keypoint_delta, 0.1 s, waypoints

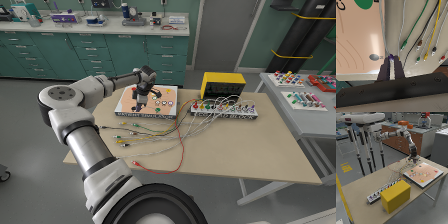R -170 554 536, -34 94 -6, 21 2 -98, 11. Base. Camera 1473, 0 74 68, 100 0 0

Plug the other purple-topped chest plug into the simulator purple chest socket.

R504476516585515506591514531
